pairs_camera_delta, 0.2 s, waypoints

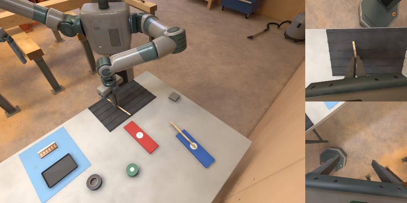R -724 -203 841, 0 63 77, -100 6 -5, 128. L -204 14 919, 0 63 77, 62 -61 50, 6. Base. Camera 1608, 0 -63 -77

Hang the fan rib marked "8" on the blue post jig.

R: position x=+0 y=+0 z=+0 rotation rx=-0.1 ry=+0.0 rz=+0.0 | L: position x=+33 y=+0 z=-27 rotation rx=+0.1 ry=-9.6 rz=-12.2 grip=-1 | base forward=+0 left=+0 turn_left=+0.0
